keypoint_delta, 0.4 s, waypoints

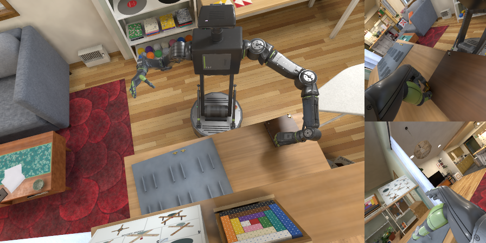R -356 1015 656, 54 8 -84, -78 -32 -54, 96, tips 15 -12 123, 21 106 124, 4 106 125, -13 107 122, -28 104 102. L 412 1313 419, 0 100 -1, 98 0 -19, 7, tips 15 -31 125, 15 -63 126, 6 -43 75, -10 -40 66, -22 -39 60. Base. Camera 2226, -12 91 40, 99 14 0

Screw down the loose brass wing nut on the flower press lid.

R498501500501499499501499499 L498490500507500502497501501t500503499i500498499m500500500r500500500l500500500 B500500500
